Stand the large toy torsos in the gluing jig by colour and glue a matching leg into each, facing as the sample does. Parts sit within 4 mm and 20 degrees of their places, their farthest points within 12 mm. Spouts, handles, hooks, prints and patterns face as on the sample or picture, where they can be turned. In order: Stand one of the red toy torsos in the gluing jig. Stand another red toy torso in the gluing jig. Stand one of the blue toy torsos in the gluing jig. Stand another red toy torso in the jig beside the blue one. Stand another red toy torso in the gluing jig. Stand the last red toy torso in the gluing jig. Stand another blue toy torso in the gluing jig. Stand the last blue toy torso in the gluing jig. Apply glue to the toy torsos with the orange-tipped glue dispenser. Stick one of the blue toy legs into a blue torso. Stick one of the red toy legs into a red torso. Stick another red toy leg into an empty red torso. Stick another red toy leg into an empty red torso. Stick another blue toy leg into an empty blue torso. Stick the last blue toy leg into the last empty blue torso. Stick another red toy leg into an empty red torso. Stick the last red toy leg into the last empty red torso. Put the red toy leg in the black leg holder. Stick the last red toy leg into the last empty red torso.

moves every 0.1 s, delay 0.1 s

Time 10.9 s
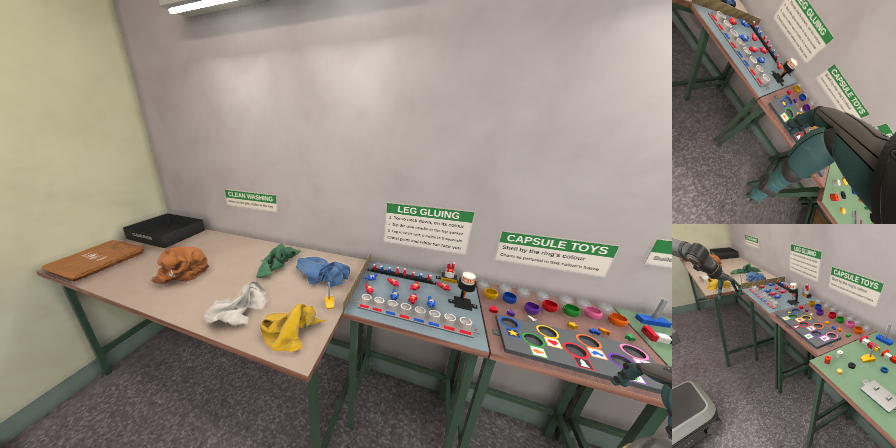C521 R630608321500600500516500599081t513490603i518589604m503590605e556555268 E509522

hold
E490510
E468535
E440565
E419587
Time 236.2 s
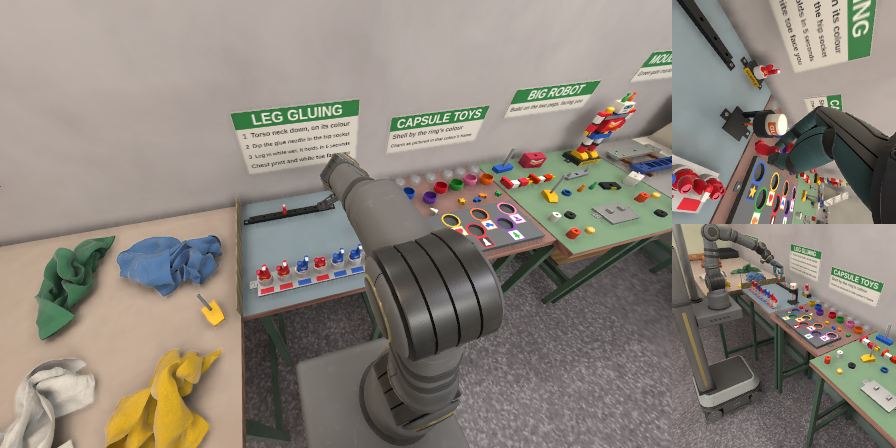C548 R523614372547588496508500600001t513529605i514548606m506536557e518547274 E485548

R526499487500527500500
R524500489500527500500
R522500490500526500500
R520500491500526499500
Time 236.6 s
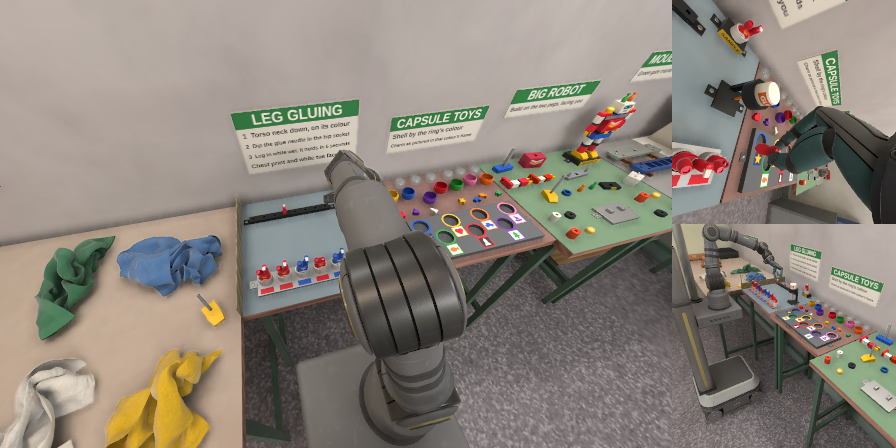C548 R532614367544588483537500593001t513529605i514548606m506536557e513548275 E485548

R518500492500526499500
R516500493500527500500
R515502494499527500500
R513505495499527500500
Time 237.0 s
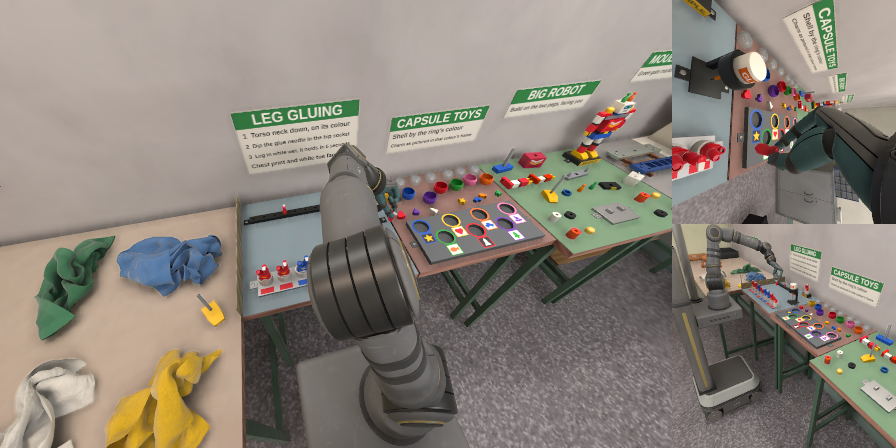C548 R537614364537588471563499578001t513529605i514548606m506536557e506551279 E485548

R511512497500526500500
R508523498500526500500
R506533499500526500500
R505541500500526500500
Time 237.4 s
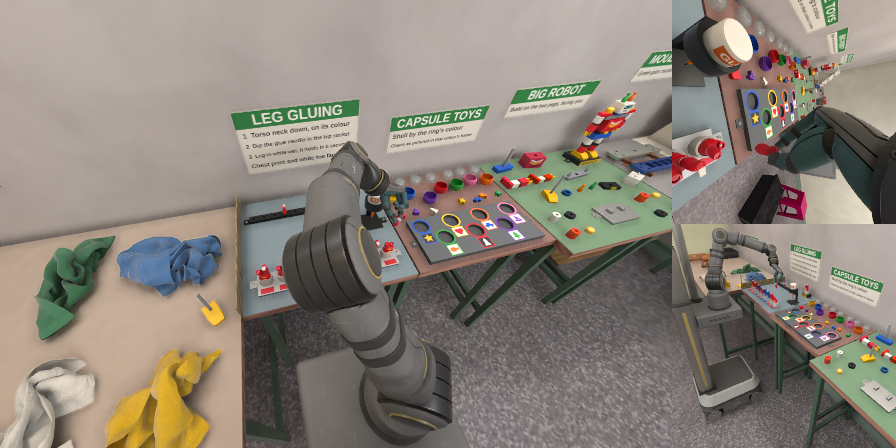C548 R540619362527588461583500556001t513529605i514548606m506536557e499556287 E485548

R504540500500524500500
R503532501500521501500
R502521501500515501500
R501511500500509500500
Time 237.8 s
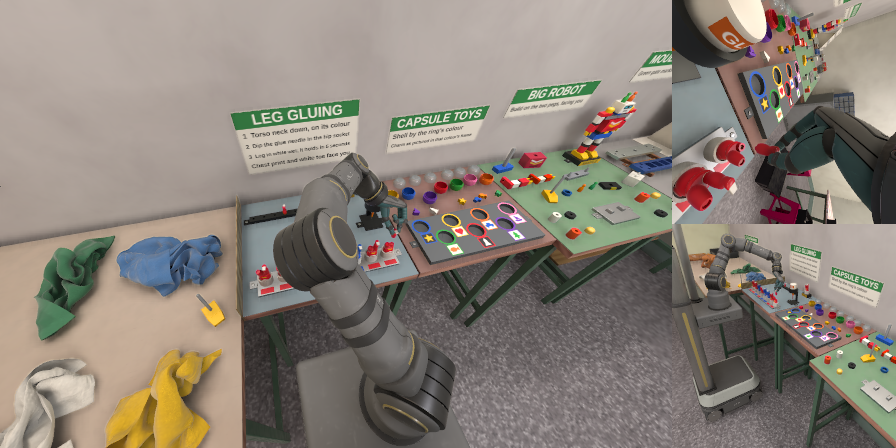C548 R541630362516588455594500533001t513529605i514548606m506536557e494564297 E485548

hold
hold
hold
R501504500501502500500
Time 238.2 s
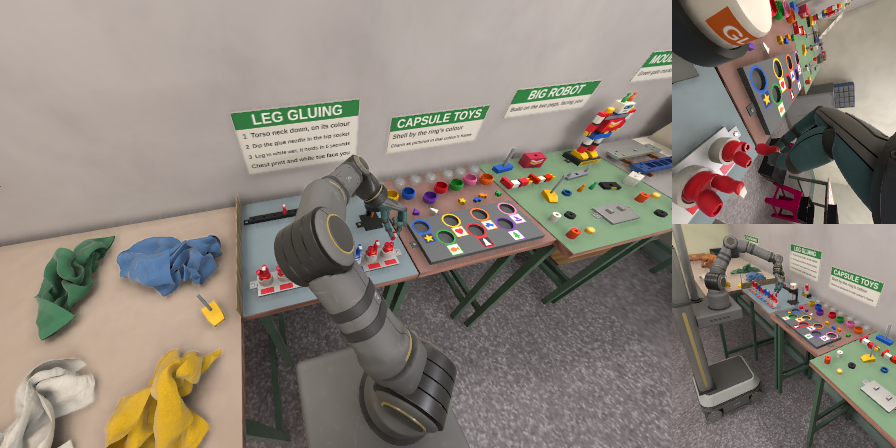C548 R540632362514588455596499528001t513529605i514548606m506536557e493567300 E485548

R502509499501504500500
R502511499
R502510500500503500500
R501507500
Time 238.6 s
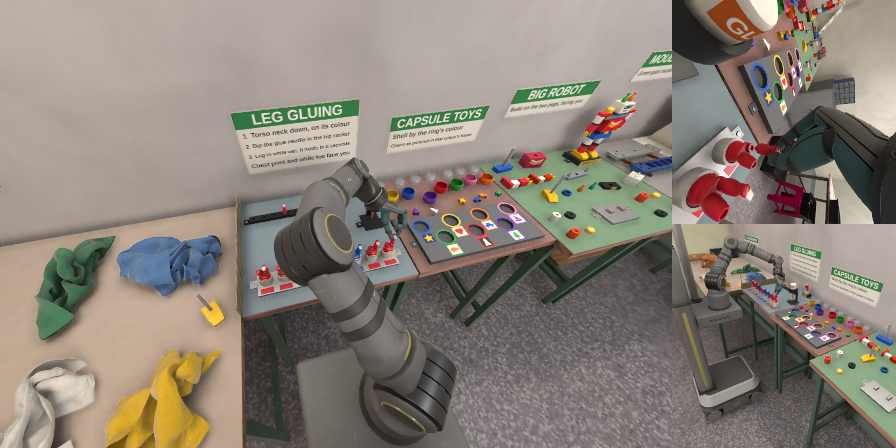C548 R541635361512588455597499525001t513529605i514548606m506536557e493568301 E485548

R501506501
R500505500
R501504500
hold
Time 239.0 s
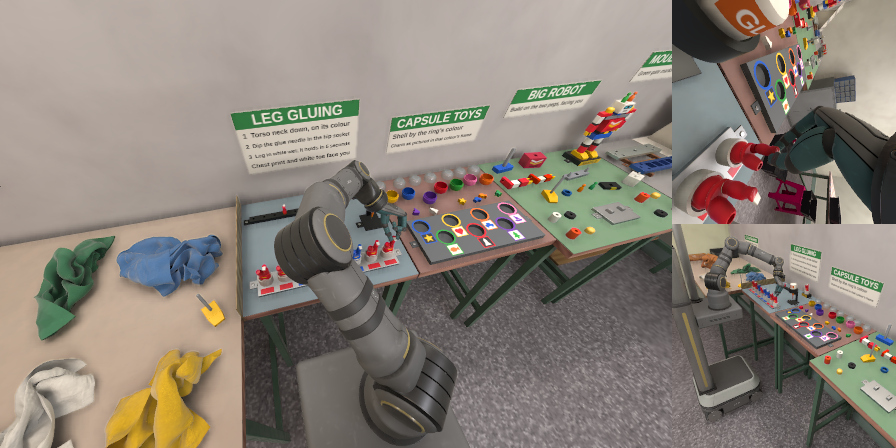C548 R541637361512588455597499523001t513529605i514548606m506536557e492569302 E485548

hold
hold
R500500501
hold
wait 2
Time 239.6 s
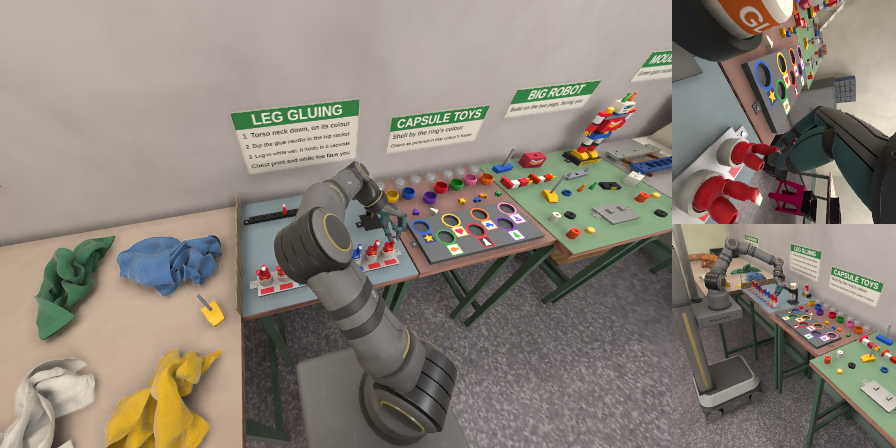C548 R541637362512588455597499524001t513529605i514548606m506536557e492569302 E485548

Rt500503499i500497499
Rt501500500i500499500
Rt500499500i500501500
Rt500498500i500502500
Rt500498500i500502500
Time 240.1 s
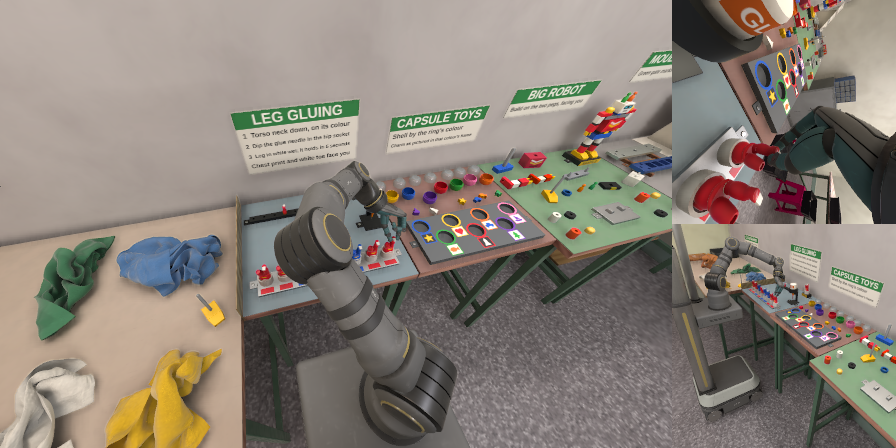C548 R541637362512588455597499524003t513528605i513549606m506536557e492569302 E485548

Rt500497500i500503500
Rt500493500i499508500m500500502
Rt500492499i499510499m500499503
Rt500494499m500500504
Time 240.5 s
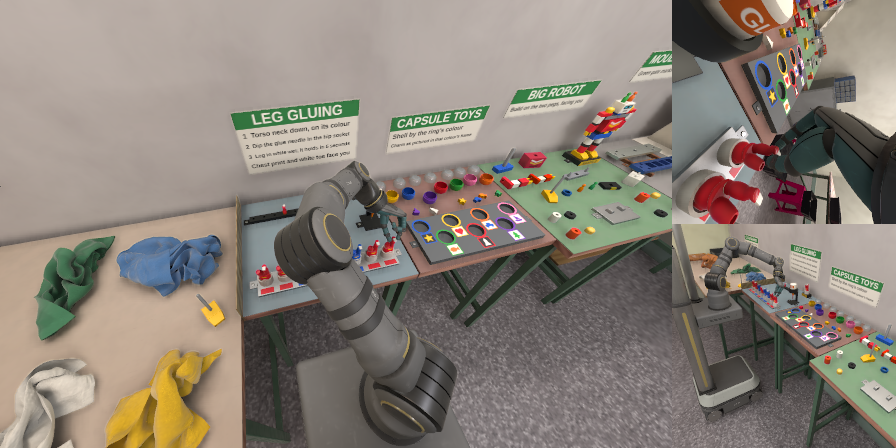C548 R541637362512588455597499524010t513523605i513554606m506536558e492569302 E485548

Rm500500502
Rt500499500m500500502
Rm500500502
R501496500
R501489500
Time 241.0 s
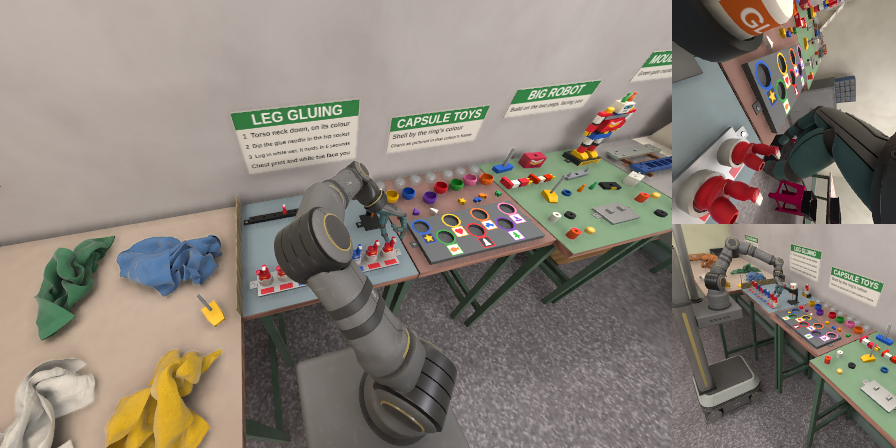C548 R541637362512588455597499524017t513518604i512560605m506536562e492569302 E485548

R500479500500497500500
R500470500500492500500
R499467500500486500500
R498471500500480500500
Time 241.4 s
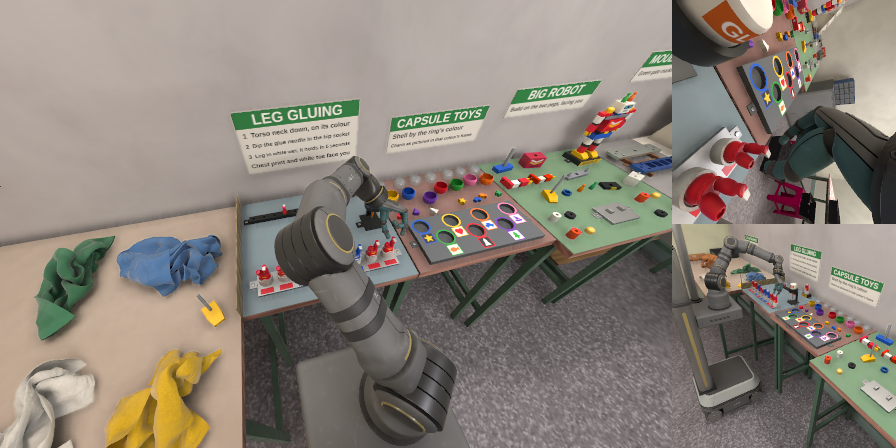C548 R541632362513588455596499526018t513518604i512560605m506536563e493566300 E485548

R496480501500477500500
R492489503500475500500
R489495505500474500500
R486498506500474499500
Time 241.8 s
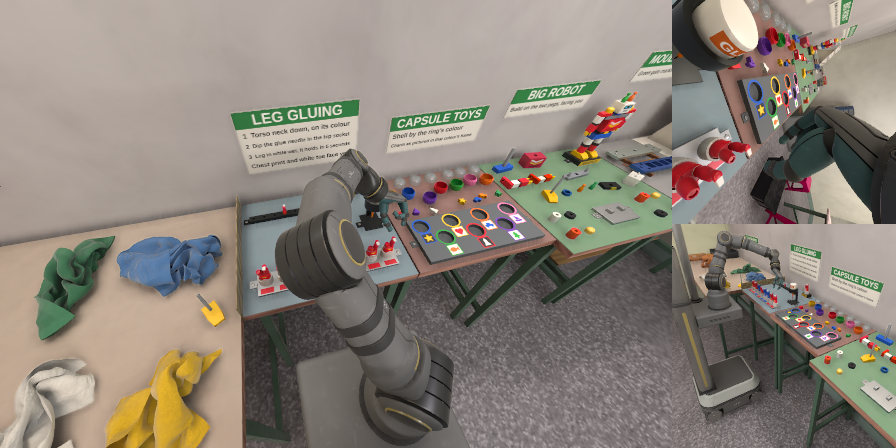C548 R540624362523589460588499548018t513518604i512560605m506536563e496560292 E485548

R482500507500474500500
R479500509499473500500
R476500511499474500500
R473500513500474500500
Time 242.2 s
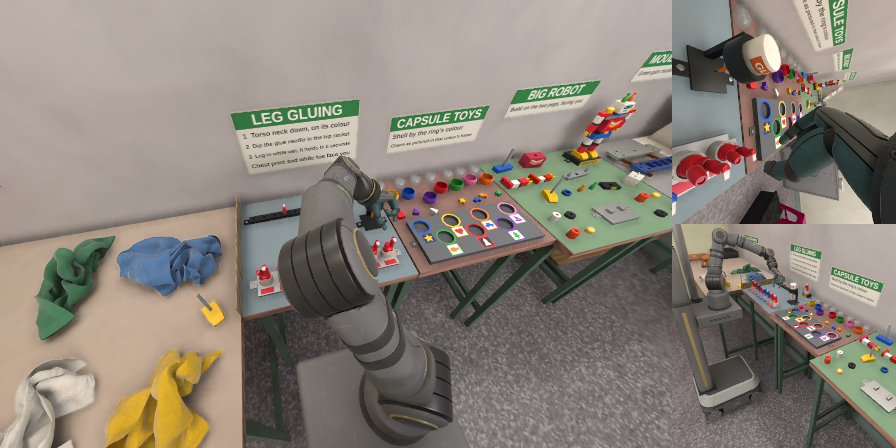C548 R535624364534588468570499572018t513518604i512560605m506536563e498556285 E485548

R469500514500474500500
R465500516500474500500
R462500517500474500500
R459500519500474500500
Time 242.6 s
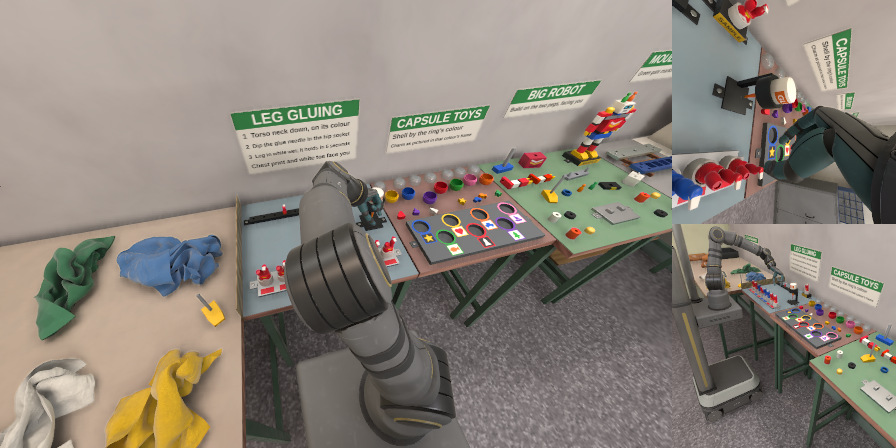C548 R526624369542588479546499589018t513518604i512560605m506536563e501554281 E485548

R458500520500473500500
R457500521500473501500
R456500521500474501500
R456500521500474501500
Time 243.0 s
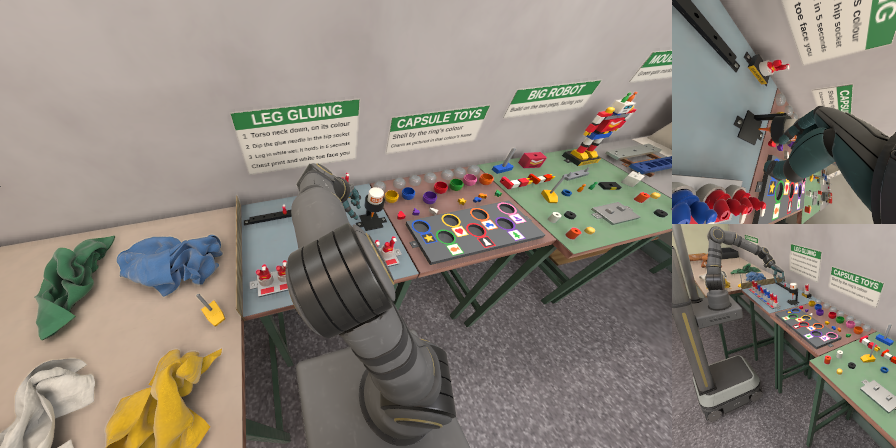C548 R512624376547588492518499598018t513518604i512560605m506536563e501553281 E485548

R456500521500474500500
R457500521500474500500
R457499521500474500500
R457499521500474501500
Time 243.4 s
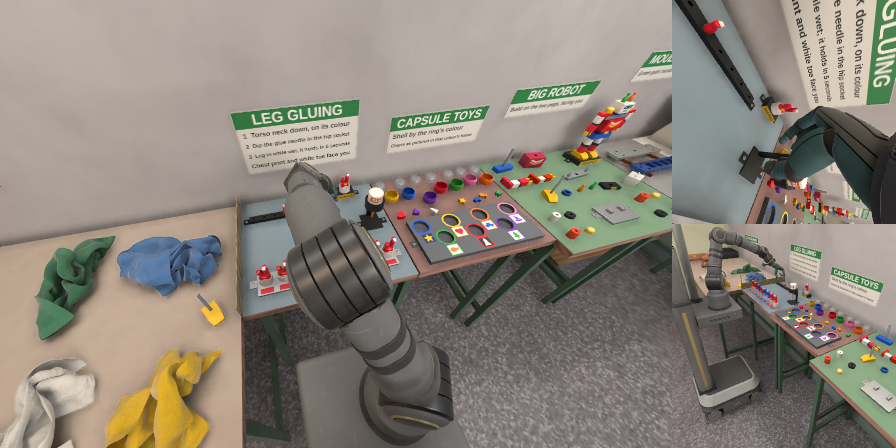C548 R498624383547588505489500599018t513518604i512560605m506536563e500554284 E485548

R457500521500473501500
R457500521500473501500
R458500521500473500500
R459499520500474500500
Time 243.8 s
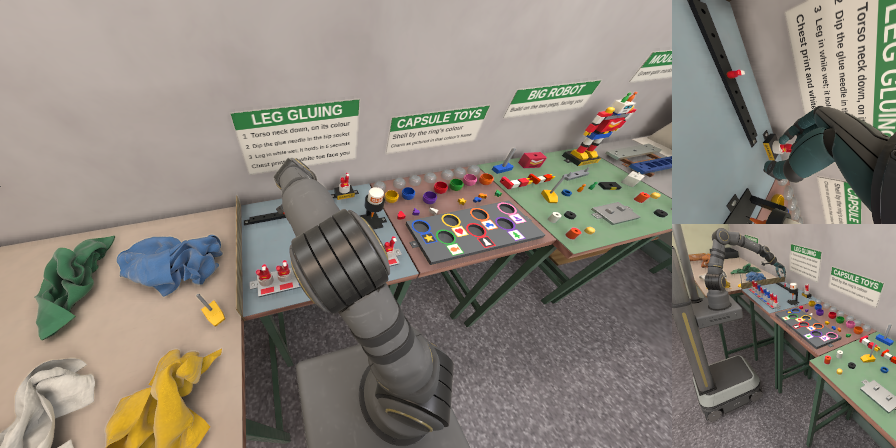C548 R484624390544588518461500592018t513518604i512560605m506536563e501555288 E485548

R461499519500474501500
R464499518500474501500
R467500517500474501500
R470500515500474501500
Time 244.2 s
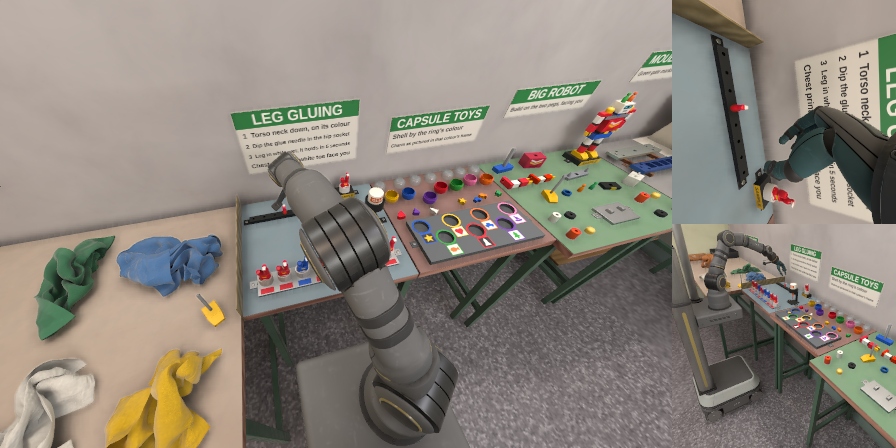C548 R470624396537588530436501577018t513518604i512560605m506536563e503558296 E485548

R474499513500473501500
R478499512500473501500
R482499511500473501500
R485502509500474500500
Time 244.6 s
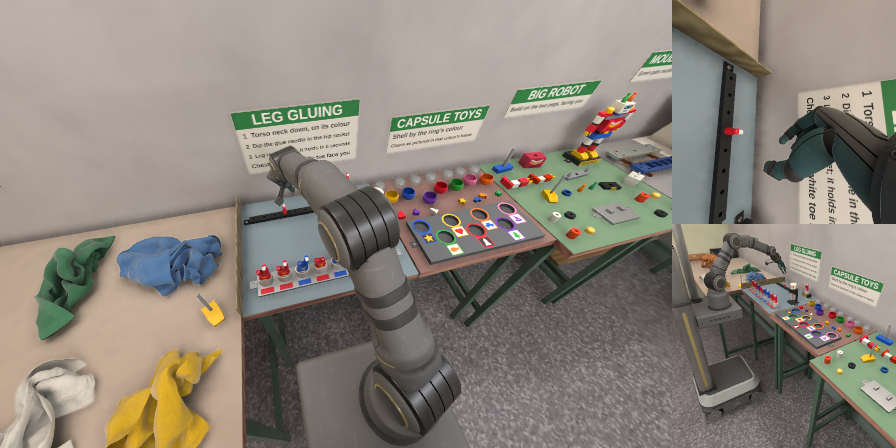C548 R460624401526588539416501555018t513518604i512560605m506536563e508560304 E485548

R488508507500474501500
R491517505500474501500
R495528504500473501500
R498537503500473500500
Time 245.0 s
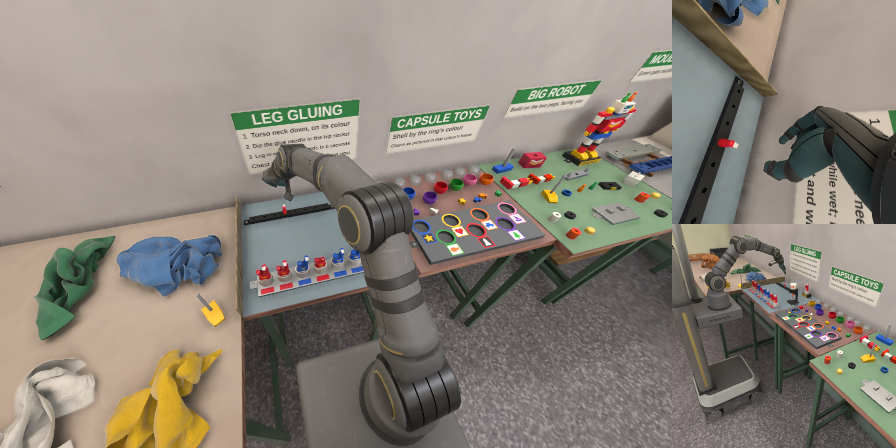C548 R455627403514589544404501529018t513518604i512560605m506536563e514564313 E485548

R500537502500475501500
R501530501501479501500
R501519500501485501500
hold
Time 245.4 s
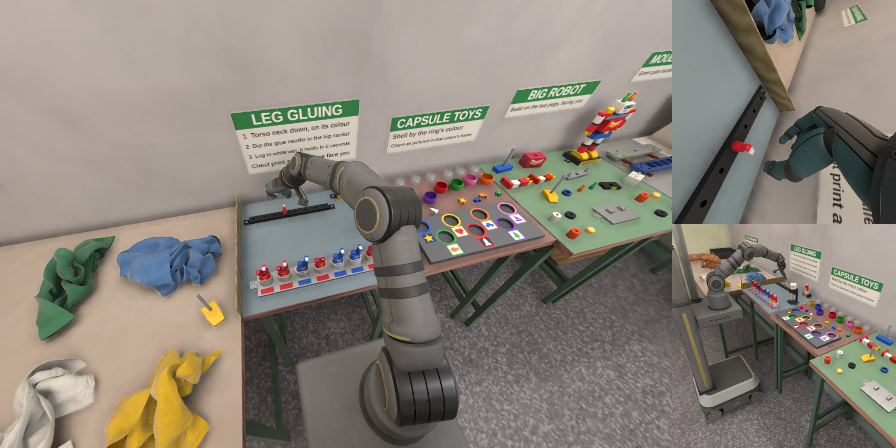C548 R454638404501589546400501501018t513518604i512560605m506536563e521573322 E485548

R501504500500496500500
R501501500
hold
hold
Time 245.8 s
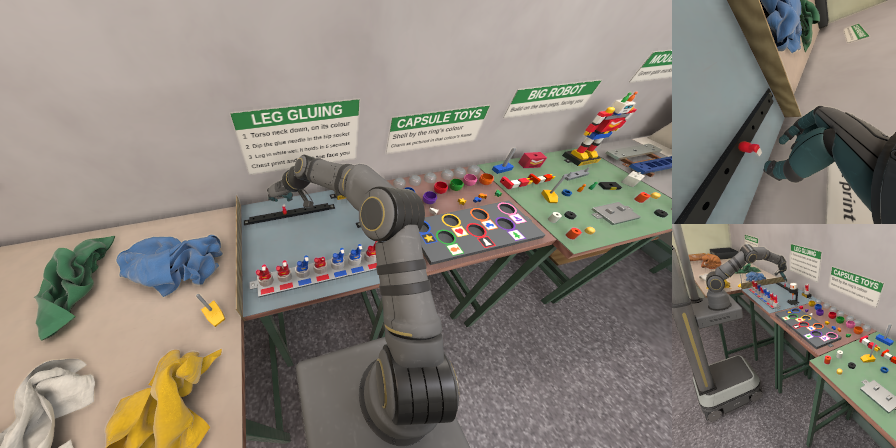C548 R454641404497588547400500494018t513518604i512560605m506536563e523575324 E485548

hold
hold
hold
R500500499
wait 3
R501506500500497500500t500503500i500498500
R502512500500495501500t500504500i500497500
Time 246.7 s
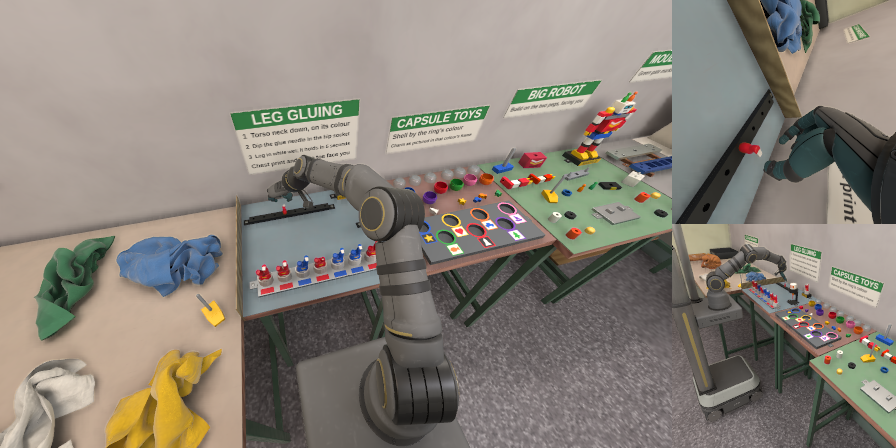C548 R454641404497588547400500493017t513519604i512560605m506536563e523575324 E485548

R502518500500495501500t501512498i502489498m500500498
R502519500t500501500i500499500m500501500
R501516500t501509498i501491498m500501499
R501512500t499496501i499504501m500500501
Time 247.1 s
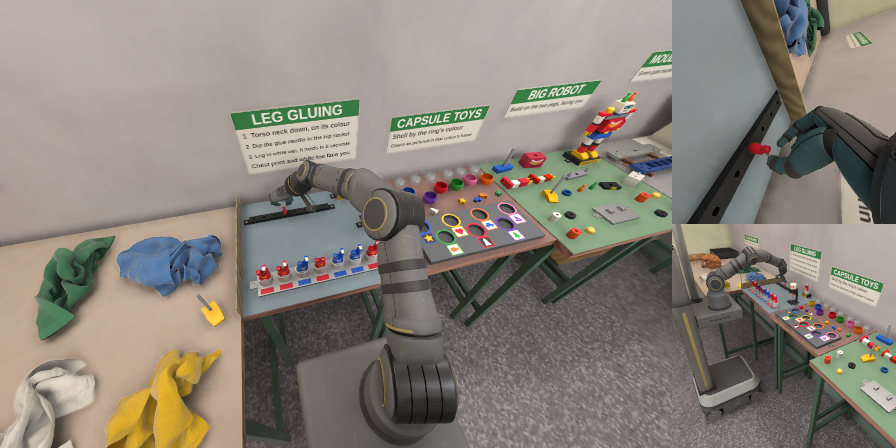C548 R454646404495588547401500489008t513525604i513555604m506536562e524578326 E485548

R501507500
Ri499505501
Rt500497500
hold
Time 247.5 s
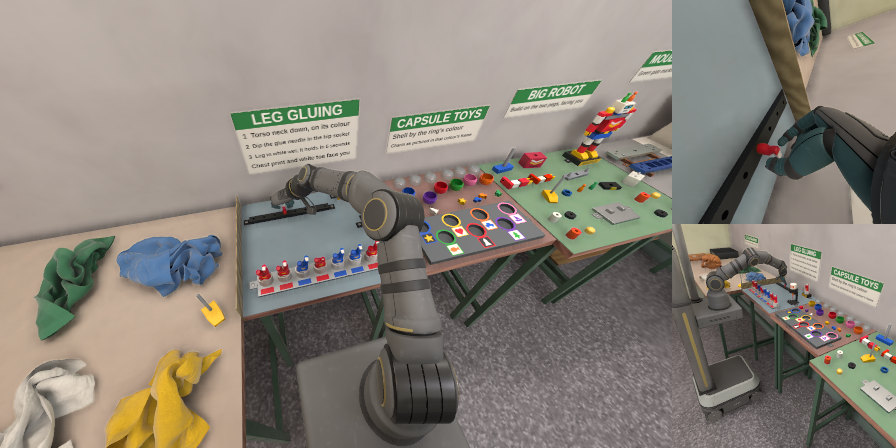C548 R455649404494588546401500489012t512522604i513557605m506536562e524580327 E485548

hold
Rt500505500i500496500
Rt500505500
Ri500496500
Rt500504500i501495500
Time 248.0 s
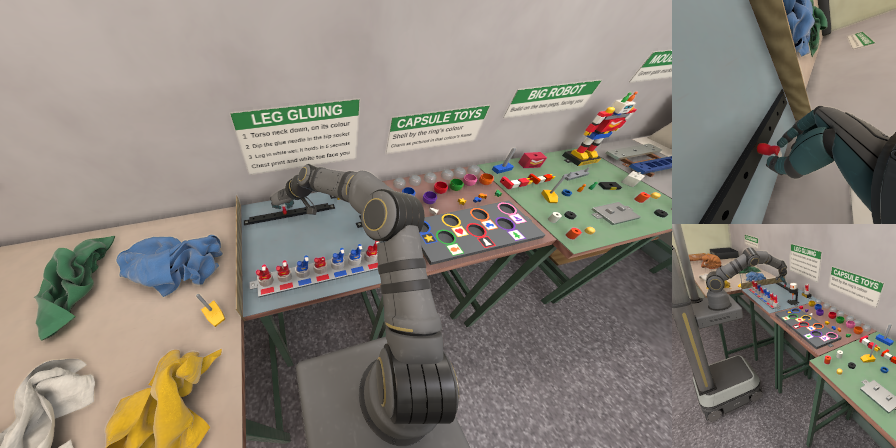C548 R455649404494588546401500489007t513525604i513554605m506536562e524580327 E485548

Rt500503500
Rt500503500i501495500
Rt500504500i500495500
Rt500499500i500499500
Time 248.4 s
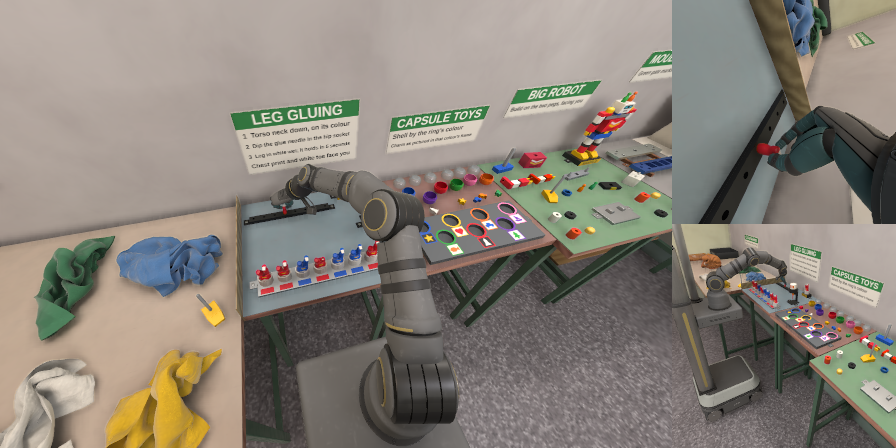C548 R455649404494588546401500489002t513528604i513550606m506536562e524580327 E485548

Rt500503499i500497499m500500499
Rm500500498
R500498500t501506499i501495499m500500497
R500494500
